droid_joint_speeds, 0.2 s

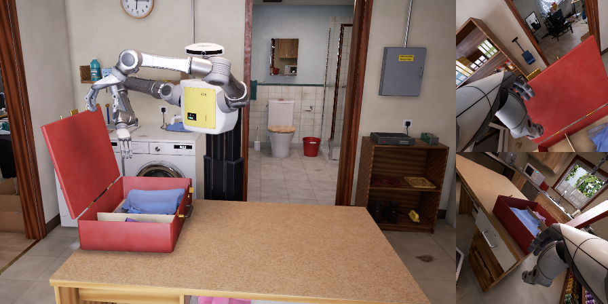R joints 29 101 -73 145 31 -13 33, 395 -284 188, 7 11 -99, 57 81 14, 44, tips 14 21 134, 25 81 135, 6 81 135, -11 82 132. L joints 105 44 -78 78 112 -55 -3, 745 4 509, 4 -7 -100, -51 86 -8, 65, tips 12 -10 134, 25 -91 135, 7 -91 135, -12 -91 132. Torso joints 805. Base. Camera 1660 1205 729, -80 -53 -27, -55 83 1

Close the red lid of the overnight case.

[0.00, 0.00, 0.00, 0.00, 0.00, 0.00, 0.00, 0.58, 0.000, 0.000, 0.000, 0.000, 0.000, 0.000, 0.000, 0.000, 0.000, 0.000, 0.000, 0.000, 0.08, -0.22, 0.05, -0.24, -0.02, -0.08, 0.03, 0.38, 0.000, 0.000, 0.000, 0.000, 0.000, 0.000, 0.000, 0.000, 0.000, 0.000, 0.000, 0.000, -0.001, 0.000, 0.000, 0.00]
